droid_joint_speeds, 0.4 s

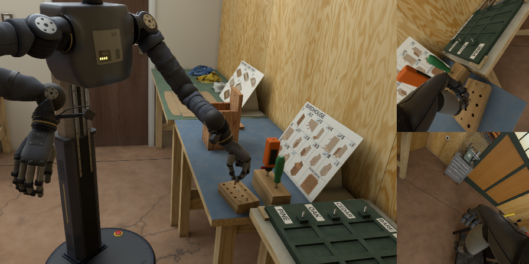R joints 46 92 -73 135 35 -85 108, 350 -446 249, -7 -6 -100, 57 -82 1, 45, tips 15 17 124, 21 77 125, 5 77 125, -12 78 122, -27 80 109. L joints 35 16 -48 79 4 -77 65, 607 125 105, -3 -3 -100, -93 -37 4, 0, tips 15 -39 124, 24 -54 125, 6 -53 125, -10 -41 63, -21 -39 57. Torso joints 858. Base. Camera 1053 -856 723, -49 78 -39, 83 55 6

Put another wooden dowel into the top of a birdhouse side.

[0.00, 0.00, 0.00, -0.01, 0.00, 0.01, 0.00, 0.52, 0.000, 0.000, 0.000, 0.000, 0.000, 0.000, 0.000, 0.000, 0.000, 0.000, 0.000, 0.000, 0.000, 0.000, 0.000, -0.13, 0.33, 0.37, 0.67, 0.30, -0.73, 0.24, 1.00, 0.000, 0.000, 0.000, 0.000, 0.000, 0.000, 0.000, 0.000, 0.000, 0.000, 0.000, 0.000, 0.000, 0.000, 0.000, 0.001, 0.000, 0.000, 0.000]
